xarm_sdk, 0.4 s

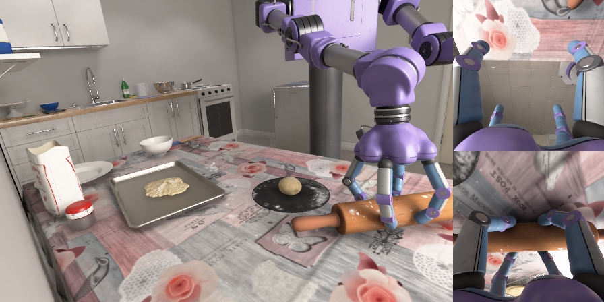R 798 -140 38, 14 0 -99, 65 75 10, 75, tips 0 -49 177, 46 -6 177, -6 46 177, -48 7 177. L 737 258 132, 0 0 -100, 0 -100 0, 195, tips 0 110 179, 110 0 179, 0 -110 179, -110 0 179. Camera 1274 -443 349, -95 -4 -30, -1 99 -11
right.set_servo_cartesian([798.2, -139.7, 37.6, 174.5, 5.8, 138.4])
right.set_gripper_position(327)
right.move_thumb(0.0, -48.6, 177.3)
right.move_index(46.1, -6.1, 176.7)
right.move_middle(-5.7, 46.3, 176.9)
right.move_ring(-48.1, 7.1, 177.0)
left.set_servo_cartesian([736.5, 258.2, 132.0, -180.0, 0.0, 0.0])
left.set_gripper_position(850)
left.move_thumb(0.0, 109.8, 178.8)
left.move_index(109.9, 0.0, 178.8)
left.move_middle(0.0, -109.9, 178.8)
left.move_ring(-109.9, 0.0, 178.8)

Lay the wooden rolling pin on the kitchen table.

right.set_servo_cartesian([799.0, -139.7, 38.2, 174.5, 5.8, 138.3])
right.set_gripper_position(355)
right.move_thumb(0.0, -52.9, 177.5)
right.move_index(50.4, -6.2, 176.9)
right.move_middle(-5.7, 50.5, 177.3)
right.move_ring(-52.6, 6.8, 177.3)
left.set_servo_cartesian([736.3, 258.2, 132.2, -180.0, 0.0, 0.0])
